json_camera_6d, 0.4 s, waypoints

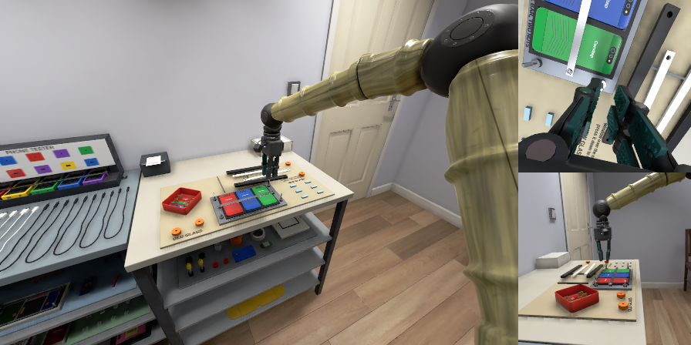R 45 -1 791, -2 88 48, -43 -44 79, 20. Camera 474, 0 -87 -50
{"arm": {"position": [0.045, -0.001, 0.791], "rotation": [-0.902, 0.193, -0.386, -0.431, -0.441, 0.787], "gripper": 0.020}}

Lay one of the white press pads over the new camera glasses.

{"arm": {"position": [0.042, -0.036, 0.869], "rotation": [-0.894, 0.196, -0.402, -0.447, -0.447, 0.775], "gripper": 0.020}}
